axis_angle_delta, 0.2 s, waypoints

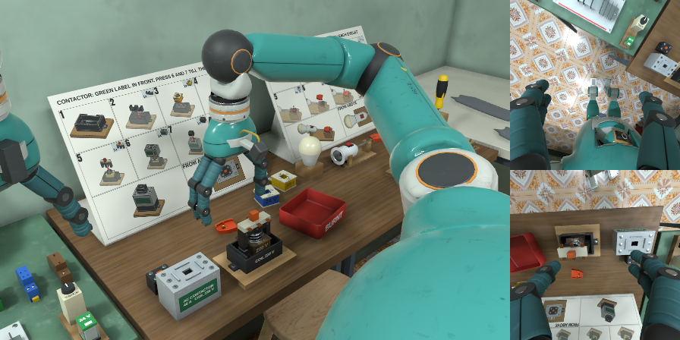R 411 -253 153, 1 1 -100, 37 93 1, 102, tips 0 -60 146, 12 59 147, -12 59 147. L 428 99 276, 0 0 -100, 0 -100 0, 126, tips 0 75 145, 12 -74 147, -12 -74 147. Base. Camera 78 290 557, 41 -77 -48, -88 -47 -1

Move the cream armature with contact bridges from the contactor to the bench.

right position: -1.3 -3.4 -1.2; rotation: -0.55 0.84 -0.01 0.3; gripper: 10.2; index: 0.0 0.0 0.0; middle: 0.0 0.0 0.0
left position: 0.0 0.0 0.0; rotation: 0.99 -0.14 -0.07 0.1
base: 0.0 0.0 0.0
